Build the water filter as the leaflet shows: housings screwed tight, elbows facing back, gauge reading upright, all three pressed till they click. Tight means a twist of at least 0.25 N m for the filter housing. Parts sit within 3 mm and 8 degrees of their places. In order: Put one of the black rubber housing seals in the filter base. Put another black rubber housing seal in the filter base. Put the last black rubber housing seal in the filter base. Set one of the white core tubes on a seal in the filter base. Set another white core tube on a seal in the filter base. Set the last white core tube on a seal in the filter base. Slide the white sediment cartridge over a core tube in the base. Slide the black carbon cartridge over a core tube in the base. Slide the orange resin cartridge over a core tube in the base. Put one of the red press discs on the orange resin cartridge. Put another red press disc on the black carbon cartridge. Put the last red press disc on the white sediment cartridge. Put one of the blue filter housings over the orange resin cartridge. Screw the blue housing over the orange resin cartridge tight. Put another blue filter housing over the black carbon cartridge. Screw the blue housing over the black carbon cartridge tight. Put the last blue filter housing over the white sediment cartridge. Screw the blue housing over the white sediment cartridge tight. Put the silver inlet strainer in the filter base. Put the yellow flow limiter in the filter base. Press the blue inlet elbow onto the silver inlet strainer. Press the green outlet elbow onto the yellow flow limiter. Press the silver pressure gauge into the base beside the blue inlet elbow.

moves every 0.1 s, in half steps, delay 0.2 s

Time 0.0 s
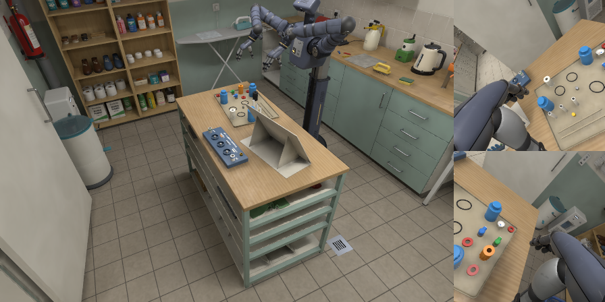C539 R527704786500600500405500469096t515488623i521606624m504606625r487607622l472604602e554638873 L565683687500600500595500531096t515512623i521394624m504394625r487393622l472396602e662618664

hold
B500500502
B500500507
B500500514
B500500521
L502500498 B500500527
B500500534
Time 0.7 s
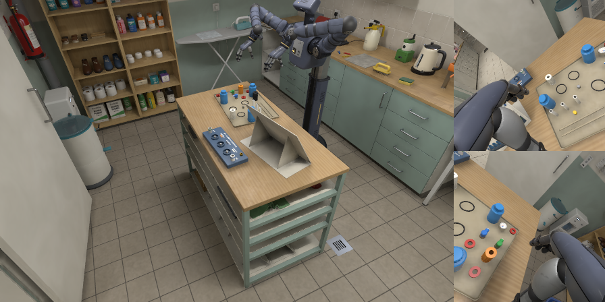C539 R527704781500600500406500465096t515488623i521606624m504606625r487607622l472604602e551638869 L568683684500600500594500535096t515512623i521394624m504394625r487393622l472396602e666618665

R500500498 B500500540
B500500546
L502500498 B500500551
B500500557
R502498498 B500500562
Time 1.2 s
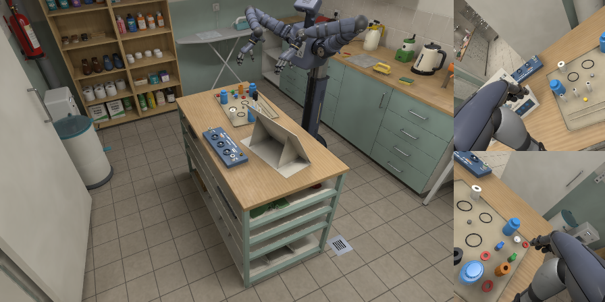C539 R529704762500600500413500451096t515488623i521606624m504606625r487607622l472604602e539638852 L585683672500600500587500549096t515512623i521394624m504394625r487393622l472396602e685618668

B500500566
B500500570
B500500574
B500500577
R502500500 B500500580
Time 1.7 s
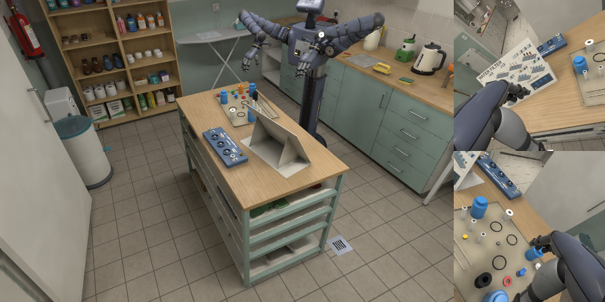C539 R538704731500600500428500431096t515488623i521606624m504606625r487607622l472604602e525638822 L616683659500600500572500569096t515512623i521394624m504394625r487393622l472396602e713618681

L502500500 B500500582
B500500584
B500500585
B500500585
B500500585
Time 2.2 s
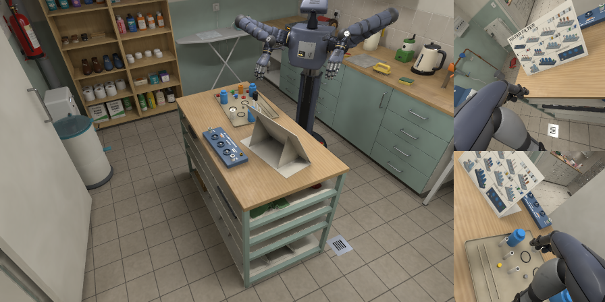C539 R560704699500600500453500412096t515488623i521606624m504606625r487607622l472604602e520638781 L656683654500600500547500588096t515512623i521394624m504394625r487393622l472396602e742619704

B500500585
B500500584
B500500582
B500500580
B500500578
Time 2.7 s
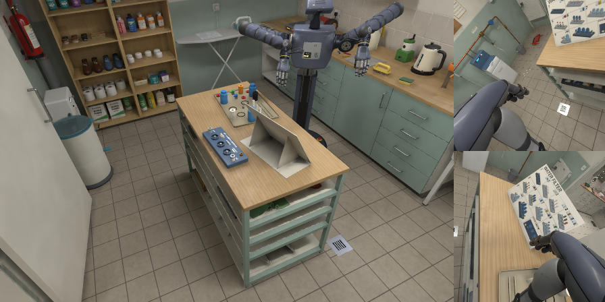C539 R591704675500600500482500402096t515488623i521606624m504606625r487607622l472604602e527638740 L696683662500600500517500598096t515512623i521394624m504394625r487393622l472396602e762619737

B500500574
B500500570
B500500566
R498500500 B500500561
B500500556
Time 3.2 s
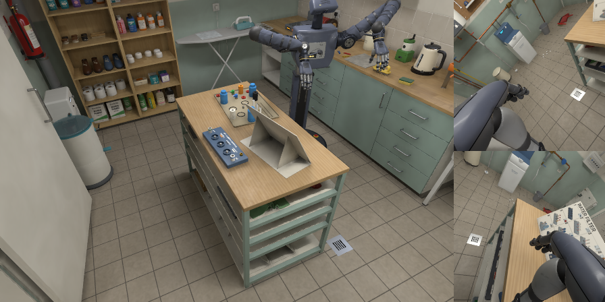C539 R623704663500600500510500400096t515488623i521606624m504606625r487607622l472604602e544638708 L728683679500600500490500600096t515512623i521394624m504394625r487393622l472396602e771619769

B500500551
L498498500 B500500545
R498500500 B500500539
L498500500 B500500533
B500500526
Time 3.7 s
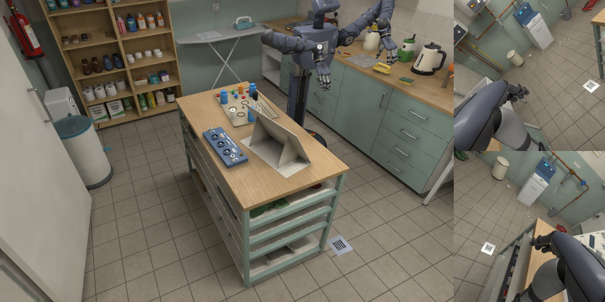C539 R646704660500600500528500404096t515488623i521606624m504606625r487607622l472604602e559638690 L746683695500600500472500596096t515512623i521394624m504394625r487393622l472396602e772619791

R498500500 L498500498 B500500520
B500500513
R498500500 L498500498 B500500506
hold
hold
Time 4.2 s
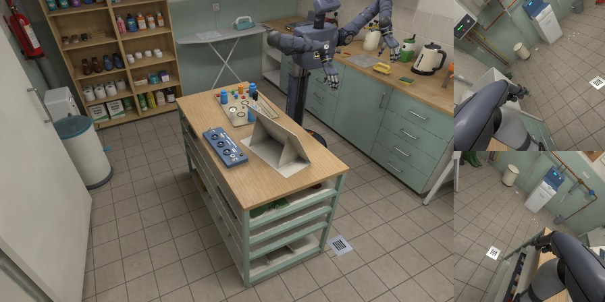C539 R654704660500600500534500406096t515488623i521606624m504606625r487607622l472604602e566638684 L752683701500600500466500594096t515512623i521394624m504394625r487393622l472396602e771618798

hold
hold
hold
B502500500
B506500501
B512500502
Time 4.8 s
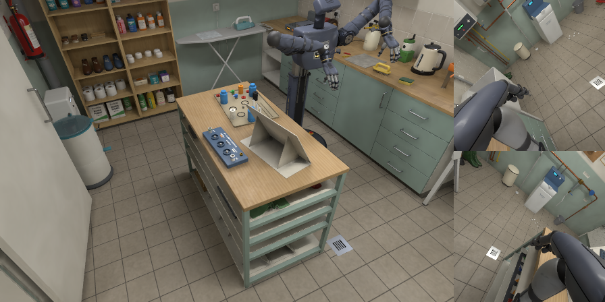C539 R654704660500600500534500406096t515488623i521606624m504606625r487607622l472604602e566638684 L751683701500600500466500594096t515512623i521394624m504394625r487393622l472396602e771618798

B518500502
B524500502
B530500503
B535500504
B540500504
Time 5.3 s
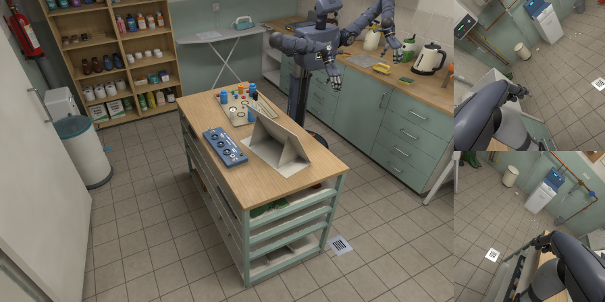C539 R658704651500600500535500406096t515488623i521606624m504606625r487607622l472604602e570638673 L755683693500600500465500594096t515512623i521394624m504394625r487393622l472396602e774618789

B544500505
B549500505
B554500506
B558500506
B561501507
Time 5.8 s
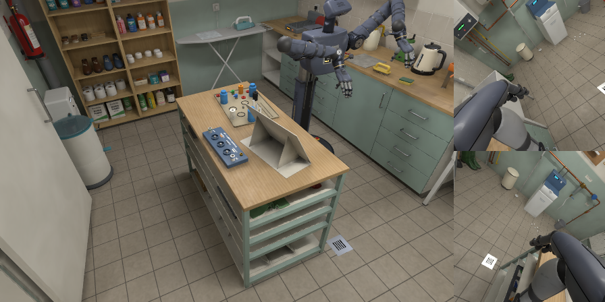C539 R668704629500600500536500407096t515488623i521606624m504606625r487607622l472604602e581638649 L765683673500600500464500593096t515512623i521394624m504394625r487393622l472396602e783618768

B564501507
B567500506
B569500505
B571501507
B573501508
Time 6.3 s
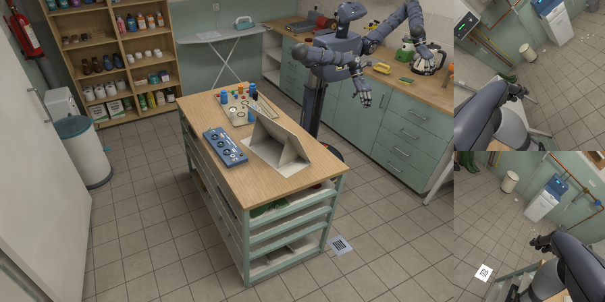C539 R684704597500600500538500408096t515488623i521606624m504606625r487607622l472604602e596638614 L780683643500600500461500592096t515512623i521394624m504394625r487393622l472396602e796618738

B574501506
B574500506
B575500507
B574501508
B573501509
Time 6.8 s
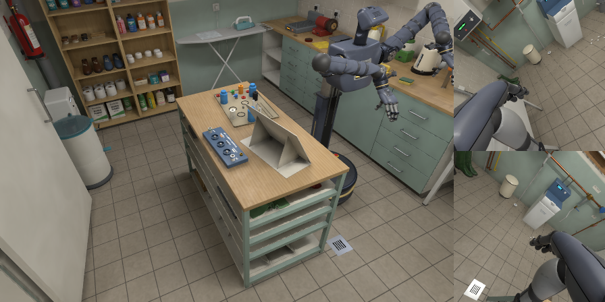C539 R703704561500600500541500409096t515488623i521606624m504606625r487607622l472604602e615638575 L798683609500600500459500591096t515512623i521394624m504394625r487393622l472396602e811618704

B572501506
B570500505
B568500506
B565500507
B562501507
